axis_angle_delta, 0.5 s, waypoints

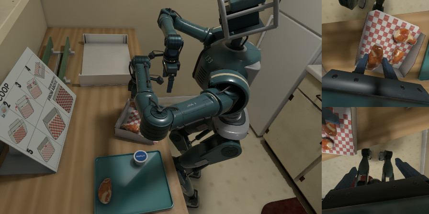R 279 39 131, -1 -1 -100, 33 -94 1, 110. L 380 179 84, 0 2 -100, -7 100 2, 41. Base. Camera 225 865 737, 6 -73 -68, -98 -18 12

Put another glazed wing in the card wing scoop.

right position: 0.0 0.0 0.0
left position: 0.8 -1.4 0.0; rotation: -0.07 -0.09 -0.99 4.5; gripper: 3.8
base: 0.0 0.0 0.0
